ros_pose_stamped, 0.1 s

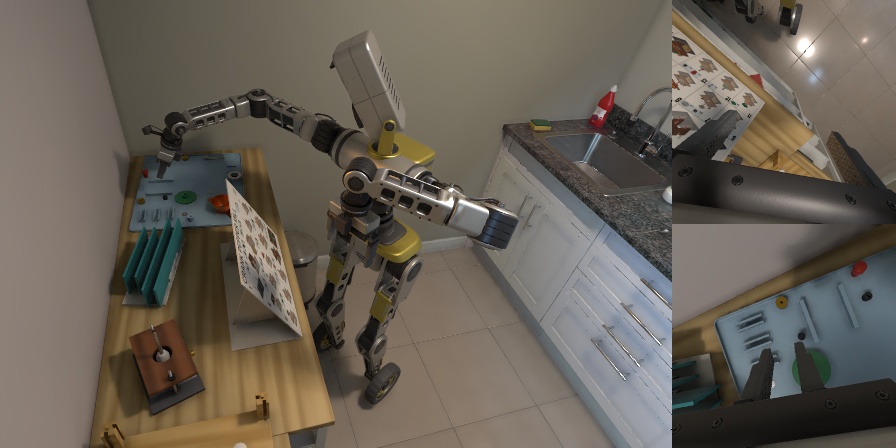R 435 -645 149, 29 -26 -92, -67 -74 0, 27. L 365 174 344, 0 0 -100, 0 100 0, 110. Base. Camera 942 619 1047, -57 -49 -66, -70 71 8
right_pose: {position: {x: 0.4351, y: -0.6453, z: 0.1492}, orientation: {x: 0.915, y: -0.352, z: 0.185, w: 0.072}}
right_gripper: {position: 0.0266}
left_pose: {position: {x: 0.3647, y: 0.1742, z: 0.3443}, orientation: {x: 0.000, y: 1.000, z: 0.000, w: 0.001}}
left_gripper: {position: 0.1100}
base: {forward: 0.0000, left: 0.0000, turn_left: 0.000}

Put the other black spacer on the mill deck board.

right_pose: {position: {x: 0.4218, y: -0.6785, z: 0.1326}, orientation: {x: 0.897, y: -0.381, z: 0.205, w: 0.087}}
left_pose: {position: {x: 0.3648, y: 0.1738, z: 0.3443}, orientation: {x: 0.000, y: 1.000, z: 0.000, w: 0.001}}
base: {forward: 0.0000, left: 0.0000, turn_left: -0.001}
